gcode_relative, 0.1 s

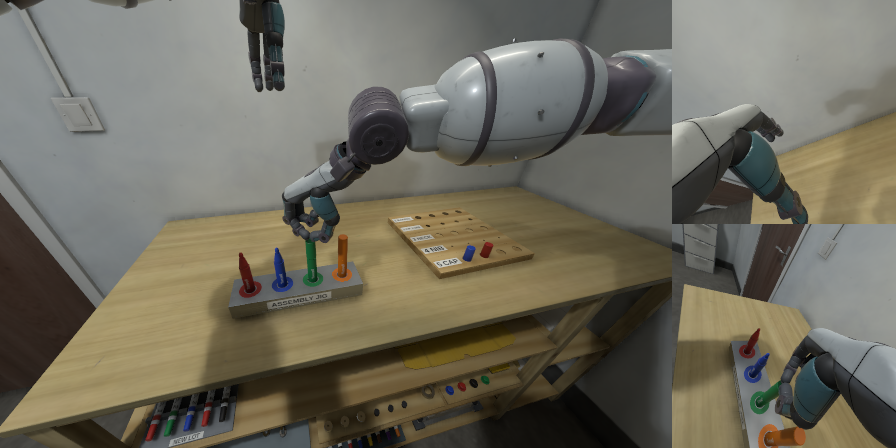R 632 -149 995, -1 0 -100, 81 58 0, 0, tips 24 45 134, 28 65 136, 9 54 93. L 819 -144 1276, 0 0 -100, -100 0 0, 119, tips 22 14 152, 30 -130 154, 6 -130 154. Base. Camera 257 -37 1262, 78 -35 -52, -41 -91 0

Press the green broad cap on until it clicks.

T1 G91 G1 X0.0 Y0.0 Z-3.0
T1 M100 (thumb) 0.0 1.5 -1.0
